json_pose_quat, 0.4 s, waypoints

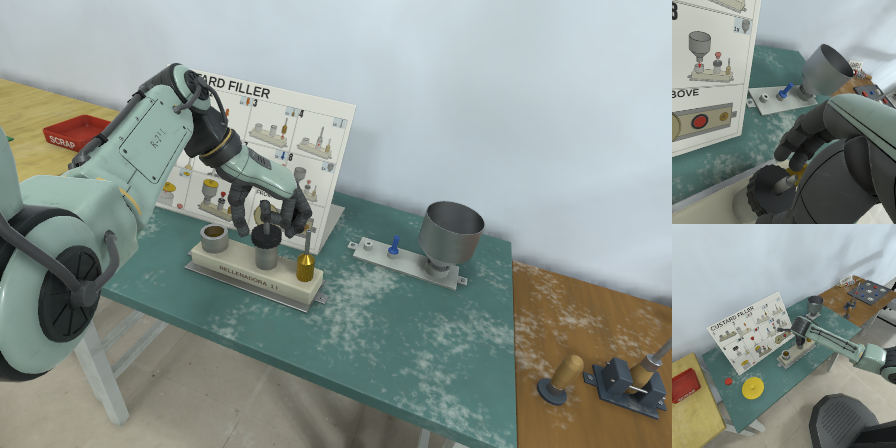R 541 61 130, -1 0 -100, 57 -82 0, 60, tips 20 16 149, 31 95 150, 8 95 149, -13 50 74. Camera 56 -210 545, 78 23 -58, 36 -93 11
{"arm": {"position": [0.541, 0.061, 0.130], "rotation": [0.001, 0.954, 0.301, -0.005], "gripper": 0.060, "thumb": [0.020, 0.016, 0.149], "index": [0.031, 0.095, 0.150], "middle": [0.008, 0.095, 0.149], "ring": [-0.013, 0.050, 0.074]}}

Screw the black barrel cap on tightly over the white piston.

{"arm": {"position": [0.541, 0.061, 0.129], "rotation": [0.001, 0.839, 0.545, 0.001], "gripper": 0.059, "thumb": [0.019, 0.016, 0.149], "ring": [-0.013, 0.049, 0.079]}}
